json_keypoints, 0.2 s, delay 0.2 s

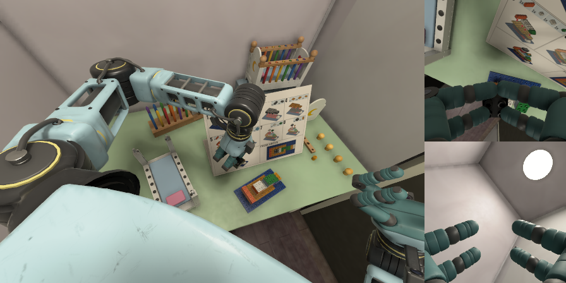R 298 -165 469, 16 50 85, -1 -86 51, 34, tips 19 -25 109, 19 25 109, -19 25 110, -19 -25 110. L 346 90 206, 0 1 -100, 96 -28 0, 0, tips 19 8 105, 19 -6 102, -19 -14 109, -19 14 109. Base. Head 29 57. Camera 112 33 659, 47 26 -84, 48 -88 0
{"right": {"points": [279.2, -225.5, 367.5, 298.4, -142.2, 455.8, 298.0, -188.2, 483.2], "thumb": [18.6, -24.7, 109.3], "index": [18.6, 25.1, 109.3], "middle": [-18.6, 25.0, 109.8], "ring": [-18.6, -25.0, 109.7]}, "left": {"points": [346.1, 88.7, 326.2, 355.7, 87.4, 206.1, 336.5, 93.0, 206.2], "thumb": [18.5, 8.5, 104.7], "index": [18.6, -5.6, 102.4], "middle": [-18.6, -13.9, 108.8], "ring": [-18.6, 14.0, 109.1]}, "base": [0.0, 0.0, 0.000], "head": [0.499, 1.000]}

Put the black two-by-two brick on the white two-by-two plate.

{"right": {"points": [279.3, -226.3, 367.4, 298.4, -142.7, 455.6, 298.0, -188.8, 483.0], "thumb": [18.6, -24.7, 110.1], "index": [18.6, 25.3, 110.1], "middle": [-18.6, 24.6, 109.9], "ring": [-18.6, -25.2, 109.8]}, "left": {"points": [353.2, -6.8, 257.3, 362.1, -11.9, 137.3, 344.7, -2.0, 137.2], "thumb": [18.5, 7.8, 104.2], "index": [18.6, -4.4, 102.7], "middle": [-18.6, -1.8, 99.9], "ring": [-18.6, 1.0, 100.1]}, "base": [0.0, -0.1, 0.000]}
